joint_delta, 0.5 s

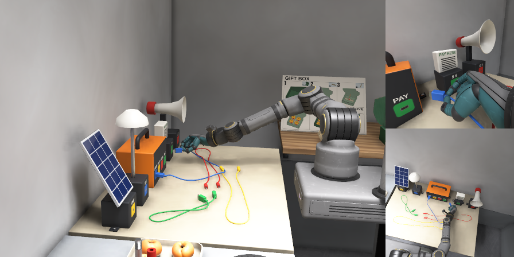R joints 85 81 64 95 0 -17 -15, 592 -269 56, 71 38 -59, 55 -82 13, 0, tips 15 30 91, 16 44 93, 5 38 53. Torso joints 529. Base. Camera 338 1408 579, 12 -96 -25, -99 -13 1

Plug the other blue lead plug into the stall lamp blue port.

R493384524654742505648501t502512493i503487492m500500500 B500500500
